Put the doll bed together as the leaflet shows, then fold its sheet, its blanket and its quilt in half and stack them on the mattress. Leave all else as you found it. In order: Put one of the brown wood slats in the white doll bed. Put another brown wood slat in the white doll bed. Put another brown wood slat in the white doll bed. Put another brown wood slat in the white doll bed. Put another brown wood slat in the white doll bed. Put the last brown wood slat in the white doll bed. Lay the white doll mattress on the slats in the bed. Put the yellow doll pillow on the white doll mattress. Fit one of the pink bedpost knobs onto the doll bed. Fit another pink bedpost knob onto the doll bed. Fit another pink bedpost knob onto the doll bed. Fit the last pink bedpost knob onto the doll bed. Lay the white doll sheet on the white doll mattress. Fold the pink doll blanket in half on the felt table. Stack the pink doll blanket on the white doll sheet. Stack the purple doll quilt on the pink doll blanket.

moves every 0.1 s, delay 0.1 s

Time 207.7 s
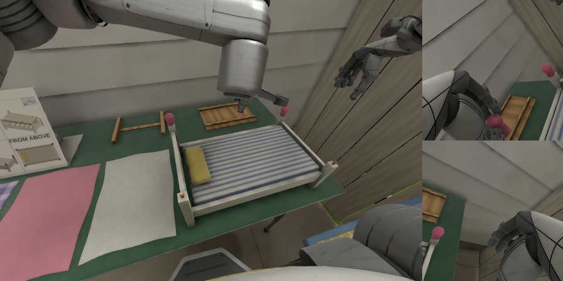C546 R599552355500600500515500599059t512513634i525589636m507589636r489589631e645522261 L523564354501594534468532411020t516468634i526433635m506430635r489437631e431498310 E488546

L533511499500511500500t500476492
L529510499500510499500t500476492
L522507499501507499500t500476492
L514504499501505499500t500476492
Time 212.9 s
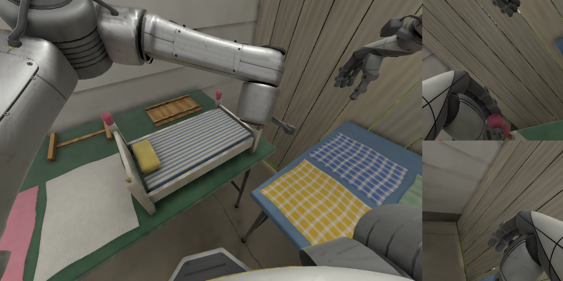C546 R599552355500600500515500599059t512513634i525589636m507589636r489589631e645522261 L543580355509593536450535421020t516468634i525433636m507430635r489437631e444510316 E488546

L499505499t497477492
L499507499t497477492
L499508499t497478492m500510496
L499504499t497477493
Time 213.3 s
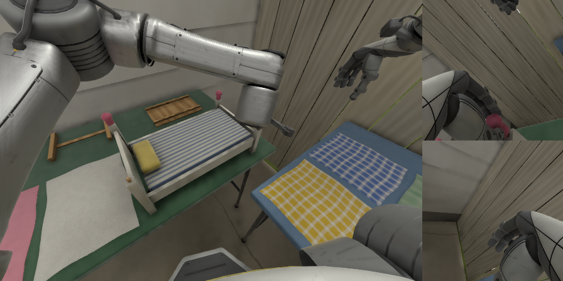C546 R599552355500600500515500599059t512513634i525589636m507589636r489589631e645521261 L543582355509593536450535421020t516468634i525433636m507430636r489437631e444511317 E488546

L499502499t497477492
L499502499t497477492
L499502499t497476492
L499502499t497477492
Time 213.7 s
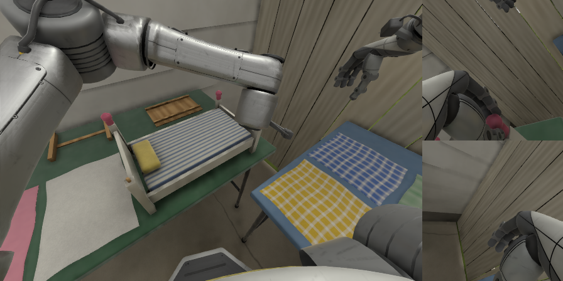C546 R599552355500600500515500599059t512513634i525589636m507589636r489589631e645522261 L543584355509593536450535421020t516468634i525434636m507430635r489437631e444512317 E488546

L499502499t497477492
L499503500t497477492
Lt497477492
L499503500t497477492
Lt497477492
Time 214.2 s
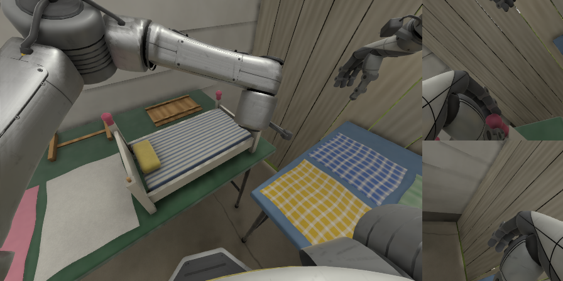C546 R599552355500600500515500599059t512513634i525589636m507589636r489589631e645522262 L543584355509593536450536421020t516468634i525434636m507430635r489437631e444513317 E488546

Lt497477492
Lt497477492
Lt497477492
Lt497482494i499512496m499508497
Lt499493498i500504499m500503499
L499502499t500501500i499500500m501500500
L499500499i499499500m500499500r500499500
Lt500501500i499499500m500499500r500498500
L499498499i500499500m500499500r500498500
